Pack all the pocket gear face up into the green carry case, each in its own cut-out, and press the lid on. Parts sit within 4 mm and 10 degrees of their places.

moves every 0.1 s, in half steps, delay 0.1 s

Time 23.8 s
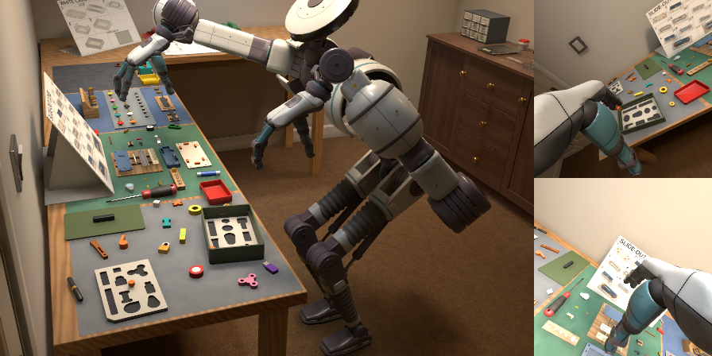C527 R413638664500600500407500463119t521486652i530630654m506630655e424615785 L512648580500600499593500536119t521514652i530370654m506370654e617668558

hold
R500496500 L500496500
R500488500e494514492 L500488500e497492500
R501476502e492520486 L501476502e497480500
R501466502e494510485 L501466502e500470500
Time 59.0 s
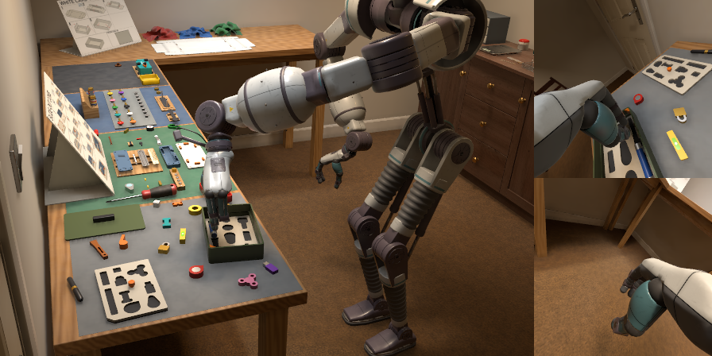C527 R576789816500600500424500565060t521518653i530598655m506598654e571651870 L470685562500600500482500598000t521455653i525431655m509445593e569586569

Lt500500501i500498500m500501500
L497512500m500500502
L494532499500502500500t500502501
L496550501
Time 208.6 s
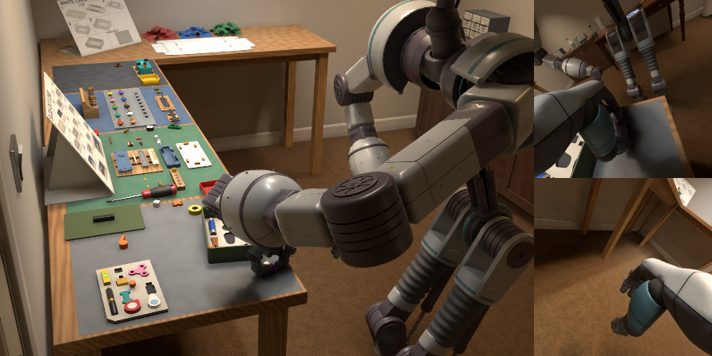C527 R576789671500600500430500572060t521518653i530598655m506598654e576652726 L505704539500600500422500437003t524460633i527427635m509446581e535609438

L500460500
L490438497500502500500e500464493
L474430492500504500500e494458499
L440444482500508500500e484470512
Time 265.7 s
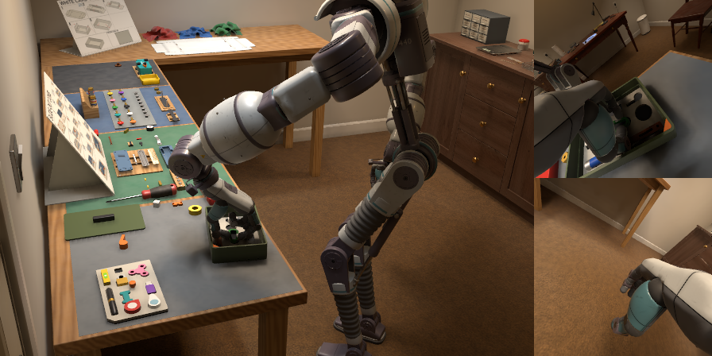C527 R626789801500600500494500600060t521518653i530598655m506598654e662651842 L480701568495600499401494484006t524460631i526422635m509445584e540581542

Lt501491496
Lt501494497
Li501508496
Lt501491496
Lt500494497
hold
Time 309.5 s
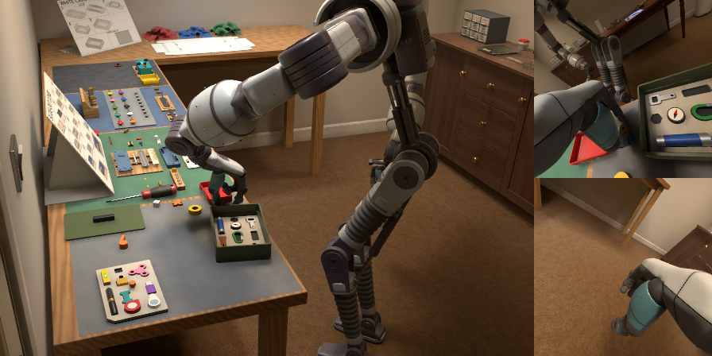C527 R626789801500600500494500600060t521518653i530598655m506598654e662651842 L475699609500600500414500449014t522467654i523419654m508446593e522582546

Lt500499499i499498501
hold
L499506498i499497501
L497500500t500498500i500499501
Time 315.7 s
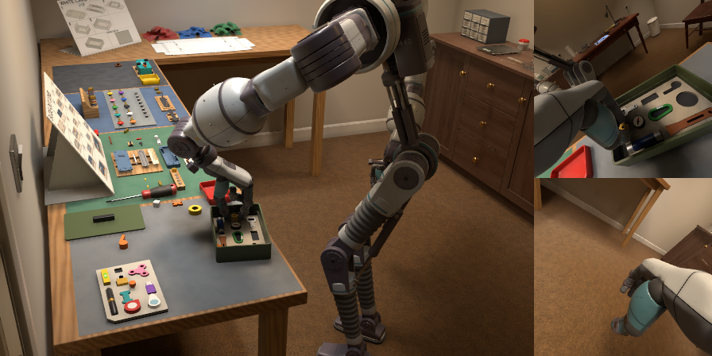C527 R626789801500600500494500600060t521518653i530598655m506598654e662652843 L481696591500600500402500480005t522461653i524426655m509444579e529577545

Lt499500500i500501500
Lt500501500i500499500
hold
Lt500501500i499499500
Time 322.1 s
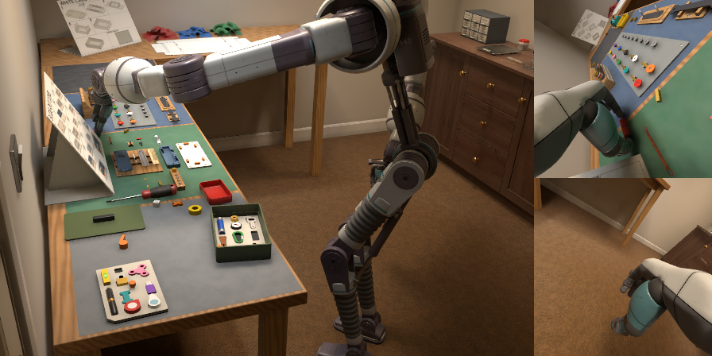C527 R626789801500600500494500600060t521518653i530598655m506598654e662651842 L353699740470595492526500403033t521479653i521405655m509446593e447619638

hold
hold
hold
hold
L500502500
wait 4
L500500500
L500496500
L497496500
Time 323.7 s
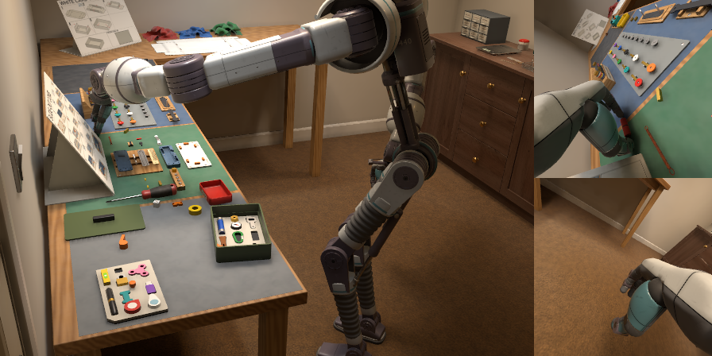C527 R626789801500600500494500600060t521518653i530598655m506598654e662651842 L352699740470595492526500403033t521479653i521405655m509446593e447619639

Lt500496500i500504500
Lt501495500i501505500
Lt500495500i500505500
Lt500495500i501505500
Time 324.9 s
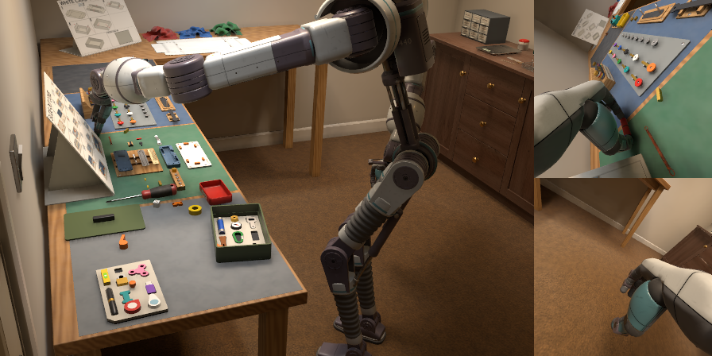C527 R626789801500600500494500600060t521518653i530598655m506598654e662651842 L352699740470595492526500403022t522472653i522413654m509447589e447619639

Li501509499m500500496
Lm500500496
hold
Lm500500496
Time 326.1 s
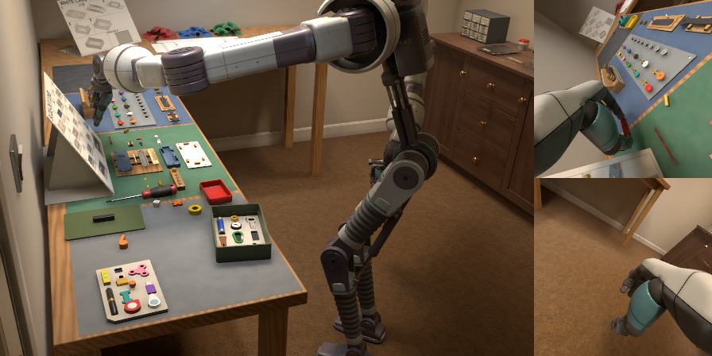C527 R626789801500600500494500600060t521518653i530598655m506598654e662651842 L357685733471595488538500407023t522472653i522412655m509444579e449611624

L564502394502446499500
L563498397500446500500
L563502397499444498500
L563502397499444498500e537494428
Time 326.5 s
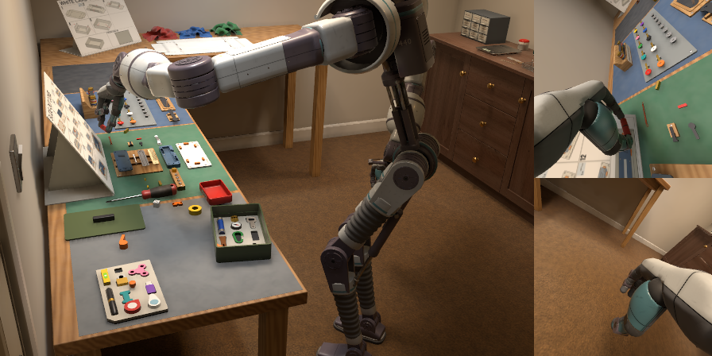C527 R625789801500600500494500600060t521518653i530598655m506598654e662651842 L370684711477595479570501429023t522472653i522412655m509444579e457612604

L563502397499444498500e538490433
L565502396499444498500e538490437
L564502394499444498500e538492443
L564502394499444498500e537490448
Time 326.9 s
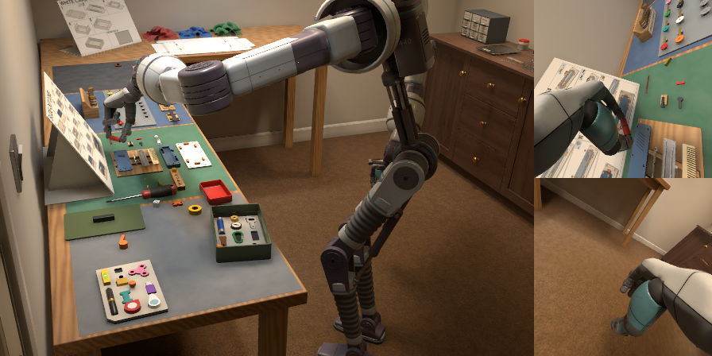C527 R625789801500600500494500600060t521518653i530598655m506598654e662651842 L384684689487595473592501461023t522472653i522412655m509444579e466610590

L562502395499444498500e536490451
L562502395498444497500e536488454
L563506392498446497500e535488457
L563502392496446498500e537484456
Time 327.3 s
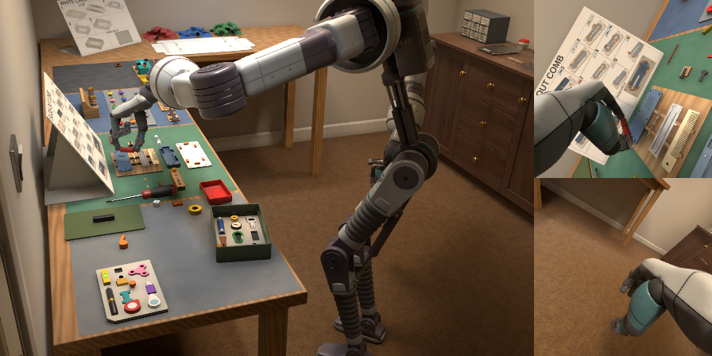C527 R626789801500600500494500600060t521518653i530598655m506598654e662651842 L397684667499596470600501500023t522472653i522412655m509444579e474607579

L564502391498444497500e538484457
L564502391498444497500e539482459
L564502391498444497500e542480459
L564502391498444497500e543480461
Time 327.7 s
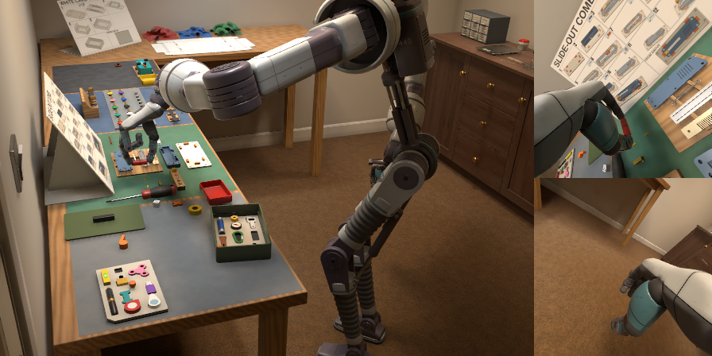C527 R626789801500600500494500600060t521518653i530598655m506598654e662651842 L411684645510596472593501538023t522472653i522412655m509444579e483603569

L564502391499444496500e547474459
L566504390499444496500
L564500391499444498500
L567502392498444497500
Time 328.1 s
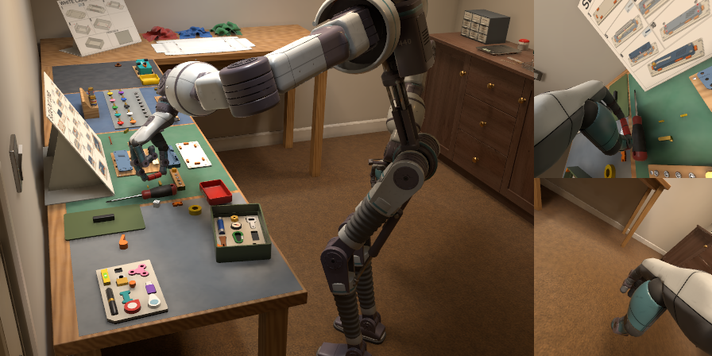C527 R626789801500600500494500600060t521518653i530598655m506598654e662652843 L424684623520596479571500571023t522472653i522412655m509444579e494597560

L570502392499446496500
L574502394499446496500
L578502401500448497500
L586502407500452497500
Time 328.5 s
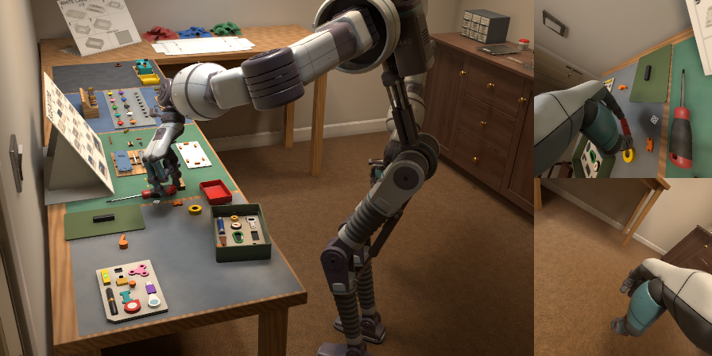C527 R625789801500600500494500600060t521518653i530598655m506598654e662652842 L439684601527595488539500592023t522472653i522412655m509444579e508589552

L592500413500456497500e575456467
L602502423500460497500e579458469
L608502434500464497500e578454475
L614502446500468497500e582456480
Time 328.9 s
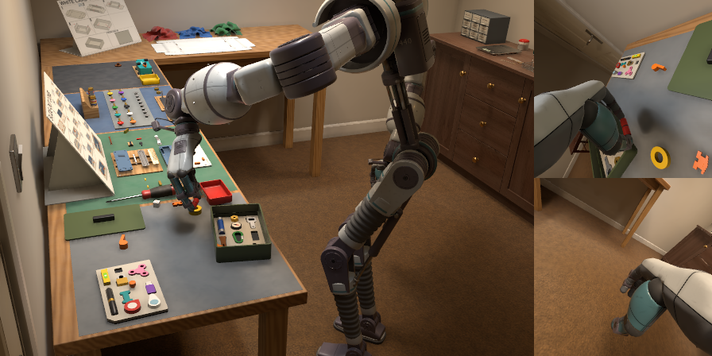C527 R625789801500600500494500600060t521518653i530598655m506598654e662651842 L459684585530595497509500600023t522472653i522412655m509444579e524579546

L619500455499474498500t500492499i501510498
L614500463499478498500
L605500468500482497500
L583502474500486497500e560468494
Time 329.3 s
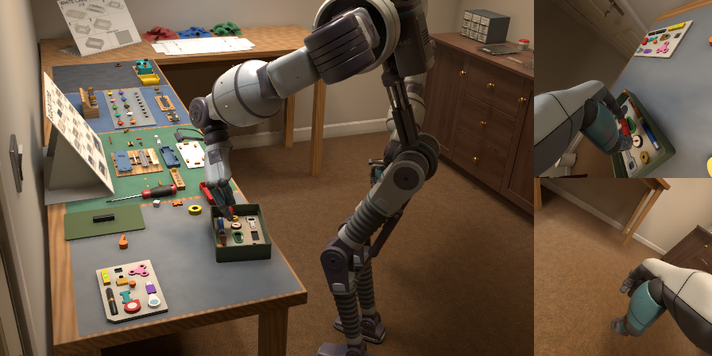C527 R626789801500600500494500600060t521518653i530598655m506598654e662652843 L483684576530595502491500600023t521472653i522413655m509444579e541569544

L557504480502490499500
L532504489
L516504495
L506502498
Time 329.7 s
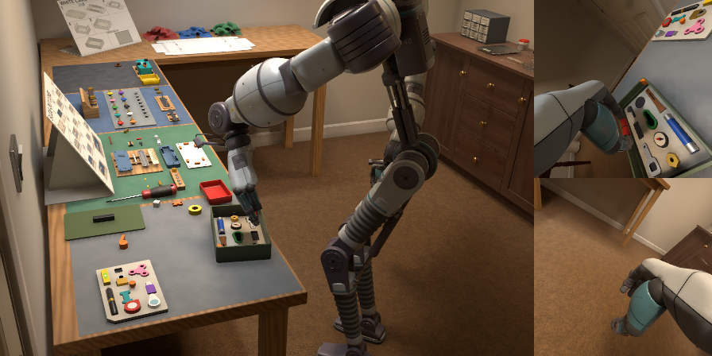C527 R626789801500600500494500600060t521518653i530598655m506598654e662651842 L494685572530595505486500599023t521472653i522413655m509444579e547565543

L502500499499500498500
L500500500
hold
hold
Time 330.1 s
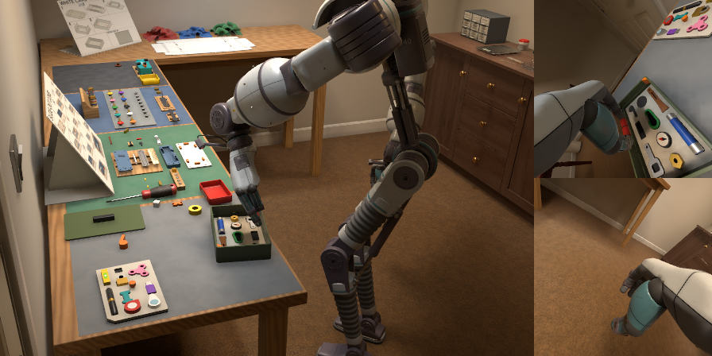C527 R626789801500600500494500600060t521518653i530598655m506598654e662651842 L494685572531595504485500599023t521472653i522413655m509444579e547565543

L499516498500492500500
L499532496500486500500
L499542496500488500500
L499542498
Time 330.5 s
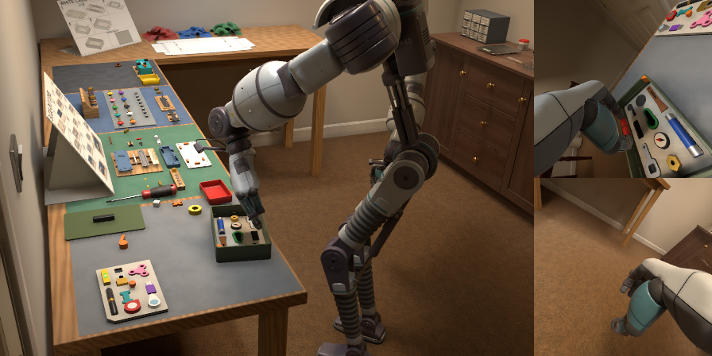C527 R626789801500600500494500600060t521518653i530598655m506598654e662651842 L494689572530595506479500598023t521472653i522413655m509444579e543568543

L500534500
L500520500
L500508500
L500504500
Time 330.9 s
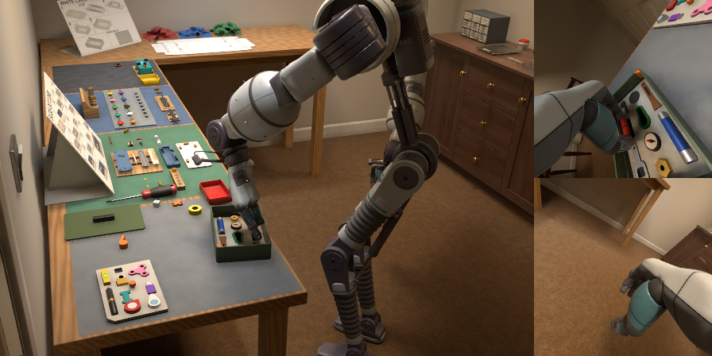C527 R625789801500600500494500600060t521518653i530598655m506598654e662651842 L494696572530595507478500598023t521472653i522413655m509444579e540569543

hold
hold
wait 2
L500498500500502500500
L497498502500506500500
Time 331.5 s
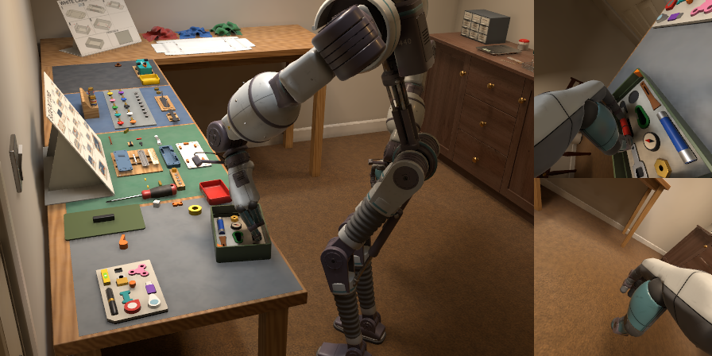C527 R626789801500600500494500600060t521518653i530598655m506598654e662651842 L494696572530595507478500598023t521472653i522413655m509444579e540569543

L496498505500508500500e502506499
L496500505500506500500
L498502501
hold
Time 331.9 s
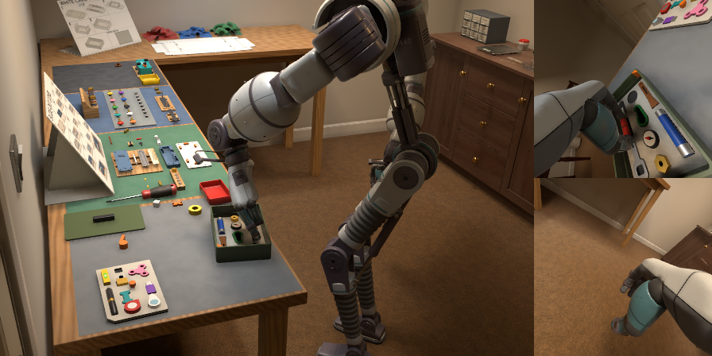C527 R625789801500600500494500600060t521518653i530598655m506598654e662651842 L493696573531595505483500598023t521472653i522413655m509444579e540570543

L500502500
hold
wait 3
L500500500t502493499i501507499
Lt500498500i500502500
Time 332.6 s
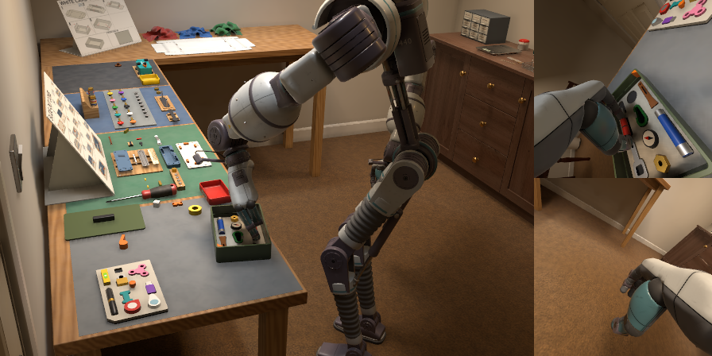C527 R626789801500600500494500600060t521518653i530598655m506598654e662651842 L493696573530595506483500598023t521472653i522413655m509444579e540570543

Lt500501500i500499500
hold
Lt500501500
Lt500501500i500499500
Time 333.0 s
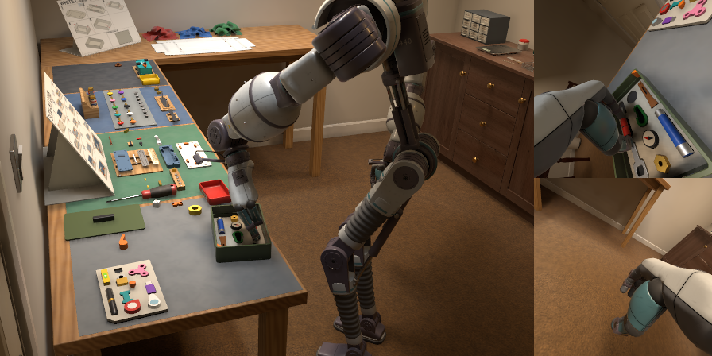C527 R626789801500600500494500600060t521518653i530598655m506598654e662651842 L493696573530595505483500599026t521474653i522411655m509444579e540570543

Lt500503500i500497500
Lt500504500i499496500
Lt500505500i499498500
hold
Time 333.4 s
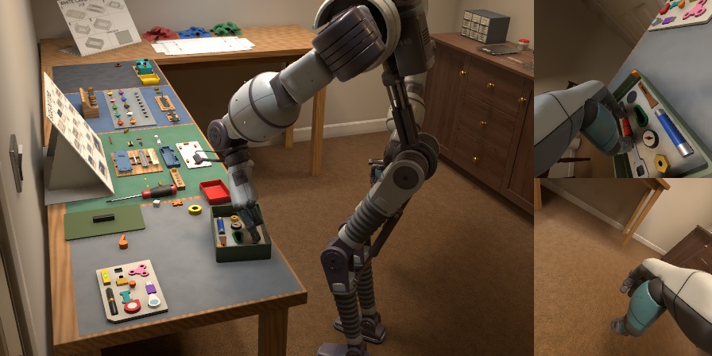C527 R626789801500600500494500600060t521518653i530598655m506598654e662651842 L493696573530595505483500599031t521477653i522407655m509444579e540570543

Lt500501500m500501505
Lt500499500m500501506
Lm500501506
L500500497t501499500m500500506
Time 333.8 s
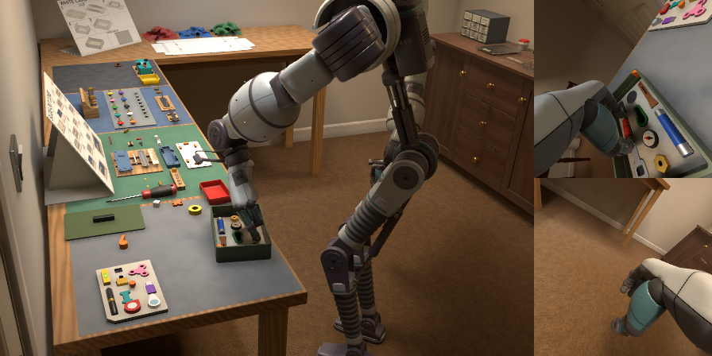C527 R626789801500600500494500600060t521518653i530598655m506598654e662651842 L493696573530595505483500599031t521478653i522408655m509446584e540570543

L501498494m500500506
L501498492m500500506
L501500492t500499500
L501500492
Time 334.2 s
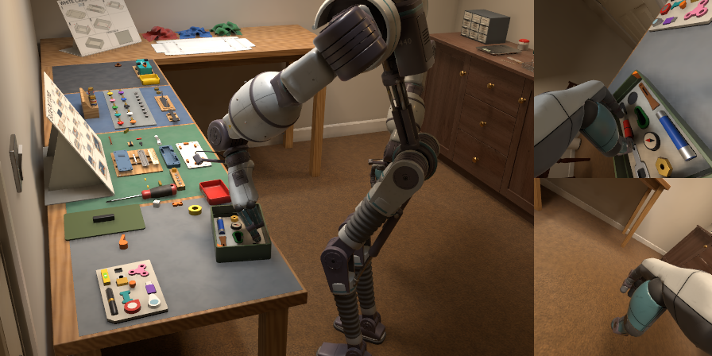C527 R626789801500600500494500600060t521518653i530598655m506598654e662651842 L494695571531595505483500599030t521478653i522408655m509446592e541569543

L501500492
L500500493
L501502494
hold
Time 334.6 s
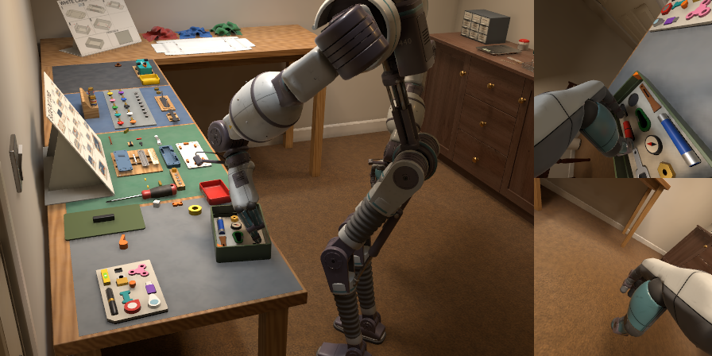C527 R626789801500600500494500600060t521518653i530598655m506598654e662651842 L494695570530595505483500599031t521479653i522408655m509446592e541569543

Lt501497500
L498500504
L498500511t501497500
Lt501497500
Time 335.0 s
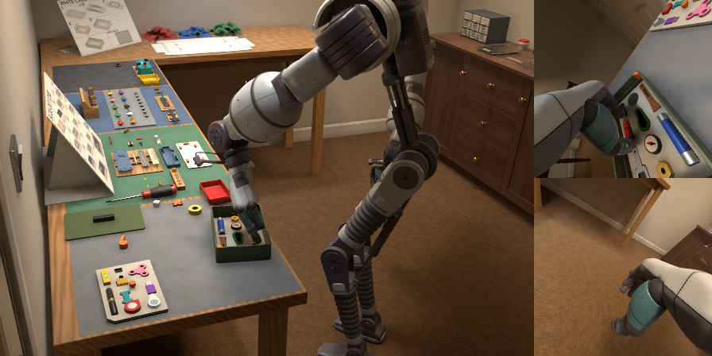C527 R626789801500600500494500600060t521518653i530598655m506598654e662651842 L494696571530595505483500598030t521477653i522408655m509446592e541569543

Lt500499500
hold
Lt500501500
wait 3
Lt500501500
hold
L500498500
L500486500
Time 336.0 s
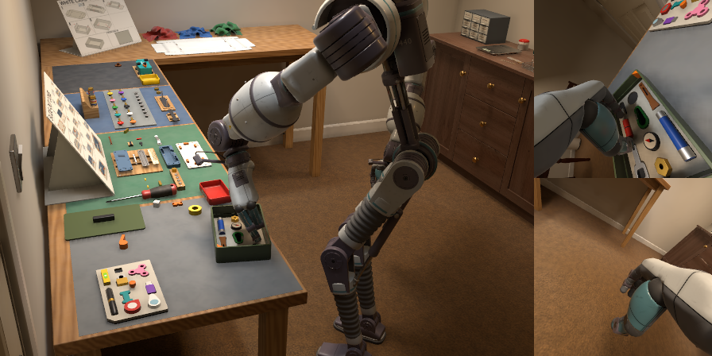C527 R626789801500600500494500600060t521518653i530598655m506598654e662651842 L494695571530595505483500599030t521477653i522408655m509446592e541569543

L500470500m500500501
L501456502
L501450502e533486498
L500460500
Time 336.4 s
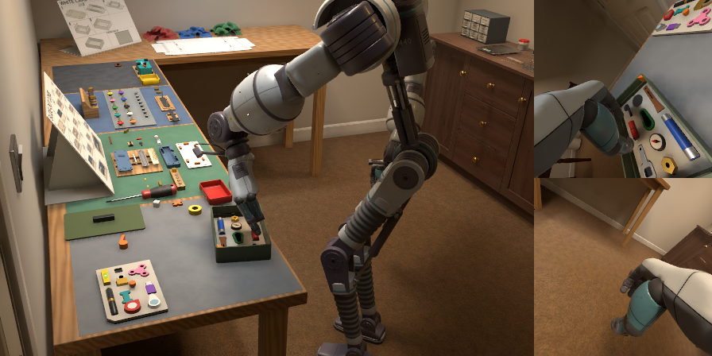C527 R626789801500600500494500600060t521518653i530598655m506598654e662651842 L494687571530595505483500599030t521477653i522408655m509446593e546566543

L499476498
L500488500
hold
L500498500
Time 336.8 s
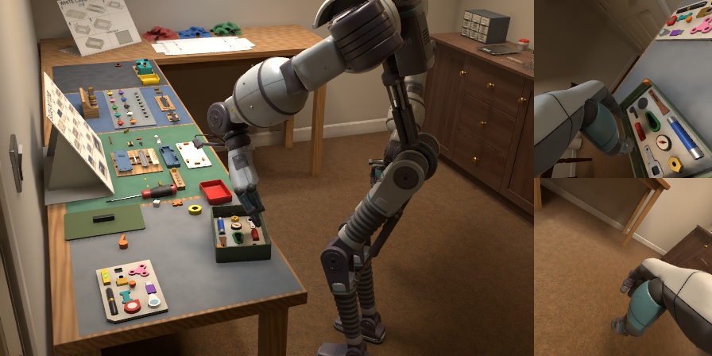C527 R626789801500600500494500600060t521518653i530598655m506598654e662651842 L494684571530595505483500599030t521477653i522408655m509446593e548565543

hold
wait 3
B499502501
B498504501
B497507502
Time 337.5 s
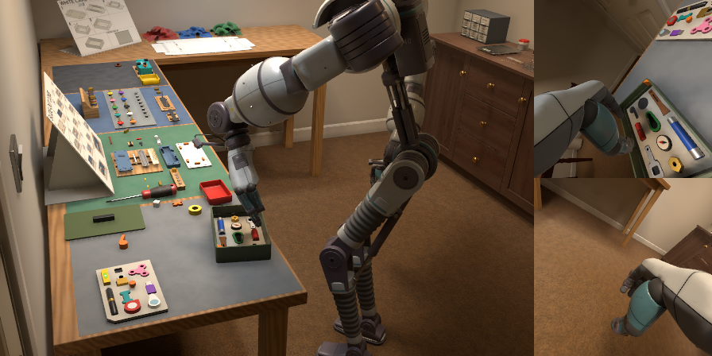C527 R625789801500600500494500600060t521518653i530598655m506598654e661651842 L494684571530595505483500598030t521477653i522408655m509446593e548565542

B497509503
B496512504
B494514505
B493516505
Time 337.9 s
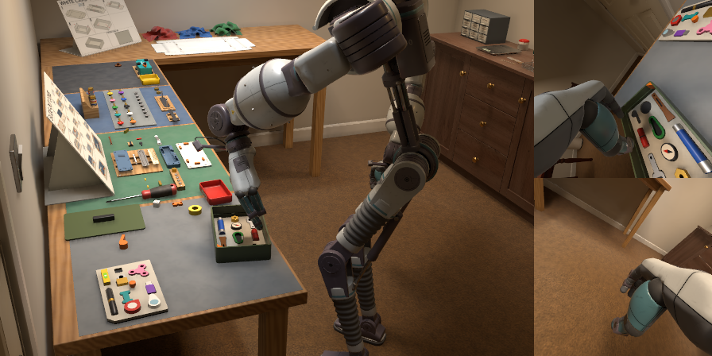C527 R624789797500600500493500600060t521518653i530598655m506598654e660651839 L494684566530595505482500598030t521477653i522408655m509446593e549565539

B493518506
B492520506
B491522507
B490524508
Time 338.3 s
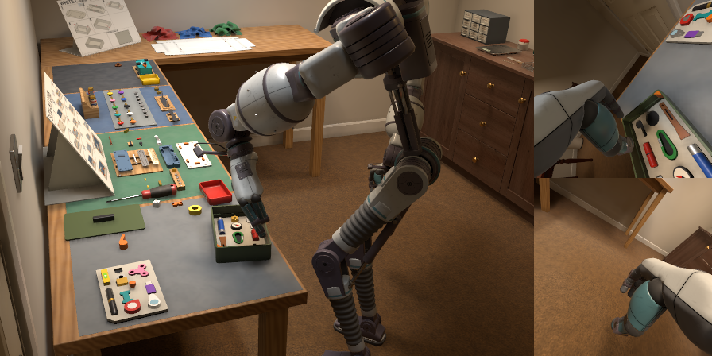C527 R622789789500600500491500600060t521518653i530598655m506598654e657651830 L496684555530595506480500598030t521477653i522408655m509446593e552565527

B489526509
B488528510
B488530510
B487532510
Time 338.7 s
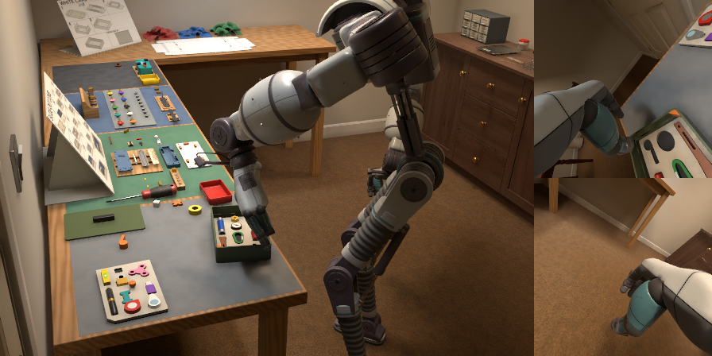C527 R619789778500600500488500599060t521518653i530598655m506598654e652651819 L500684541530595507478500597030t521477653i522408655m509446593e556565514

B486533511
B486534512
B485535512
B485537512
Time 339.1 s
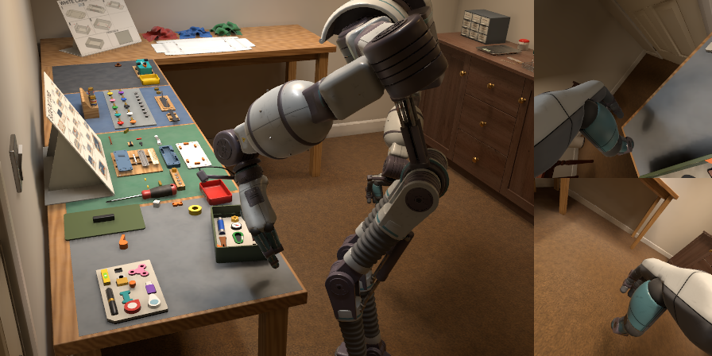C527 R615789763500600500485500599060t521518653i530598655m506598654e647651806 L504684523530595508474500597030t521477653i522408655m509446593e561565497

B484538512
B484539513
B483540513
B483541514
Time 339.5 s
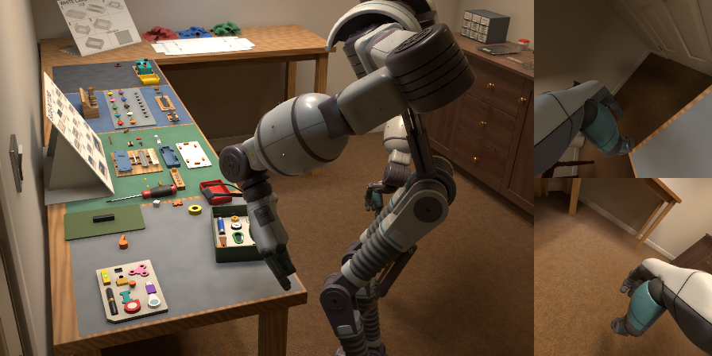C527 R612789747500600500482500598060t521518653i530598655m506598654e642651790 L509684502530595509471500596030t521477653i522408655m509446593e568565479

B483541514
B483542514
B482542514
B482542514
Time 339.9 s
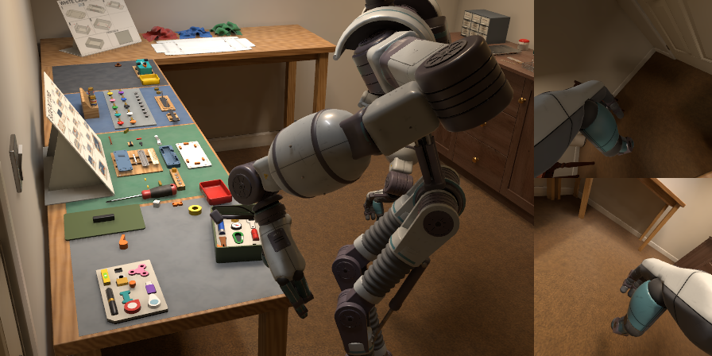C527 R609789729500600500478500597060t521518653i530598655m506598654e638651773 L516684480529595510467500594030t521477653i522408655m509446593e576565459

B482542514
B483542514
B483542514
B483542514
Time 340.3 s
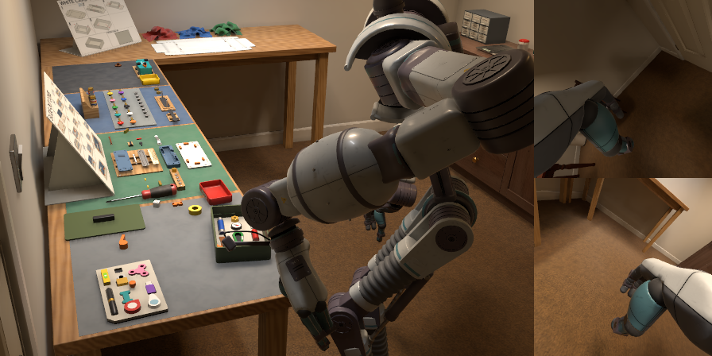C527 R607789710500600500474500596060t521518653i530598655m506598654e634651756 L524684458529595511463500593030t521477653i522408655m509446593e584565439

B483541514
B483540513
B483540513
B484539513
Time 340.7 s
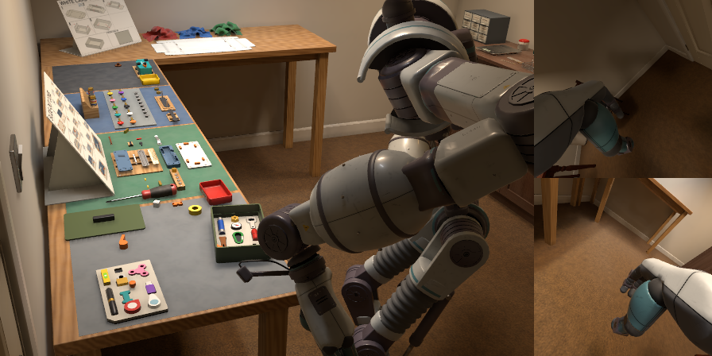C527 R606789692500600500470500595060t521518653i530598655m506598654e630651739 L533684437528595512460500592030t521477653i522408655m509446593e594565421

B484538513
B485537512
B485536512
B486534511
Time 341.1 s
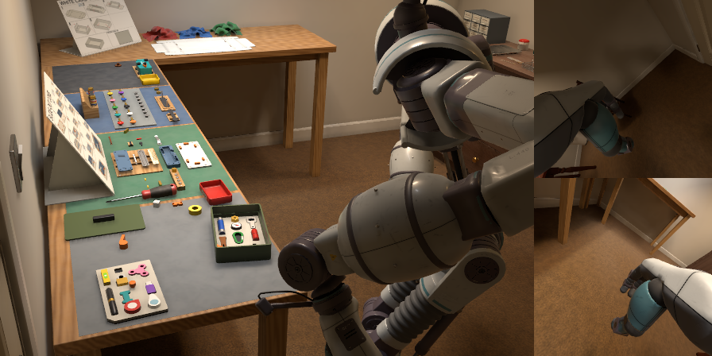C527 R605789675500600500466500594060t521518653i530598655m506598654e628651723 L541684418528595513456500590030t521477653i522408655m509446593e603565404

B486532511
B487531510
B488529510
B489528509
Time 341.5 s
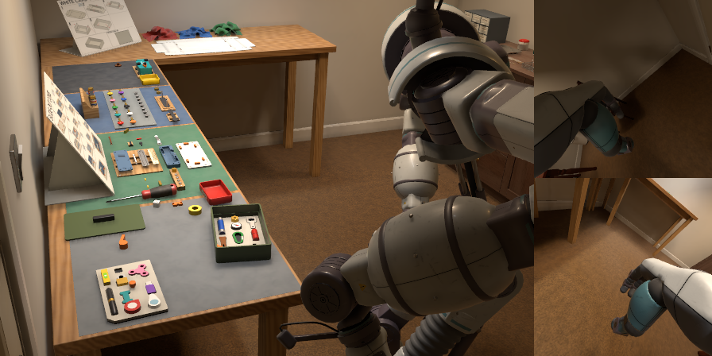C527 R605789661500600500464500593060t521518653i530598655m506598654e626651710 L550684402527595514454500589030t521477653i522408655m509446593e611565390

B490526509
B490524508
B491522507
B492520506
